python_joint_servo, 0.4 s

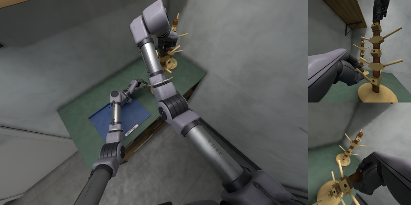R joints 69 -18 55 -40 -100 46, 700 -172 377, 1 -1 -100, 70 -71 1, 24, tips 14 26 123, 22 66 125, 5 65 124, -12 41 58, -27 39 53. L joints 35 -8 59 78 -51 -45, 674 -46 129, 15 -86 -49, -76 22 -61, 0, tips 15 -42 123, 21 -59 125, 5 -51 124, -12 -43 56, -28 -40 51. Torso joints 510. Base. Camera 222 -13 753, 43 -9 -90, -21 -98 0
right.servo_j([1.203, -0.321, 0.955, -0.692, -1.752, 0.798])
right.gripper.move(0.024)
right.move_thumb(0.014, 0.026, 0.123)
right.move_index(0.022, 0.066, 0.125)
right.move_middle(0.005, 0.065, 0.124)
right.move_ring(-0.012, 0.041, 0.058)
right.move_little(-0.027, 0.039, 0.053)
left.servo_j([0.611, -0.145, 1.027, 1.364, -0.886, -0.789])
left.gripper.move(0.000)
left.move_thumb(0.015, -0.042, 0.123)
left.move_index(0.021, -0.059, 0.125)
left.move_middle(0.005, -0.051, 0.124)
left.move_ring(-0.012, -0.043, 0.056)
left.move_little(-0.028, -0.040, 0.051)
torso.move(0.510)
base.move(0.000, 0.000, 0.000)

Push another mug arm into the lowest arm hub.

right.servo_j([1.187, -0.324, 0.960, -0.691, -1.753, 0.798])
right.gripper.move(0.010)
right.move_thumb(0.018, 0.053, 0.114)
right.move_index(0.021, 0.052, 0.120)
right.move_middle(0.005, 0.052, 0.119)
right.move_ring(-0.012, 0.042, 0.056)
right.move_little(-0.027, 0.040, 0.051)
left.servo_j([0.634, -0.157, 0.944, 1.439, -0.852, -0.870])
left.move_thumb(0.016, -0.055, 0.118)
left.move_index(0.020, -0.046, 0.120)
left.move_little(-0.027, -0.039, 0.051)
